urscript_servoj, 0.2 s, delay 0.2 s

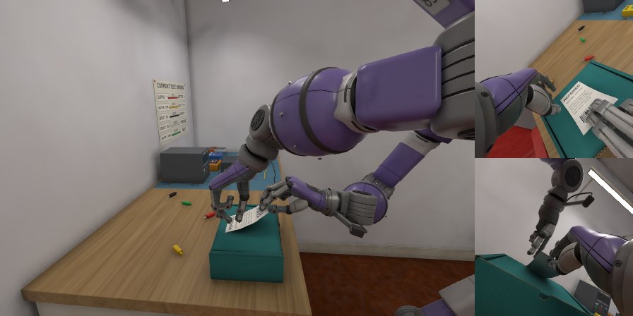R joints 55 20 -58 113 -61 -61 77, 569 -4 114, 88 3 -47, 46 2 89, 0, tips 15 42 123, 23 51 124, 6 51 125, -10 43 56. L joints 135 24 -112 84 76 -53 55, 638 43 114, -7 2 -100, -97 23 8, 21, tips 15 -37 125, 24 -89 125, 6 -56 125, -10 -41 66. Torso joints 327. Base. Camera 562 522 375, 13 -96 -25, -99 -13 -2
servoj([0.9657, 0.3485, -1.0102, 1.9649, -1.0732, -1.0624, 1.3420]) # right
rq_move(255) # right
set_thumb([0.015, 0.042, 0.123]) # right
set_index([0.023, 0.051, 0.124]) # right
set_middle([0.006, 0.051, 0.125]) # right
set_ring([-0.010, 0.043, 0.056]) # right
servoj([2.3636, 0.4199, -1.9467, 1.4653, 1.3286, -0.9290, 0.9556]) # left
rq_move(200) # left
set_thumb([0.015, -0.037, 0.125]) # left
set_index([0.024, -0.089, 0.125]) # left
set_middle([0.006, -0.056, 0.125]) # left
set_ring([-0.010, -0.041, 0.066]) # left
set_torso([0.327])
set_base([0.000, 0.000, 0.0000])

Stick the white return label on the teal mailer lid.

servoj([0.9347, 0.3549, -1.0251, 1.9467, -1.1135, -1.0610, 1.3887]) # right
rq_move(254) # right
set_thumb([0.018, 0.074, 0.104]) # right
set_index([0.018, 0.029, 0.112]) # right
set_middle([0.004, 0.031, 0.111]) # right
set_ring([-0.010, 0.044, 0.056]) # right
servoj([2.3063, 0.3013, -1.9561, 1.3888, 1.2790, -0.9127, 1.0326]) # left
rq_move(209) # left
set_index([0.024, -0.082, 0.125]) # left
set_middle([0.006, -0.056, 0.126]) # left
set_base([0.000, 0.000, 0.0001])
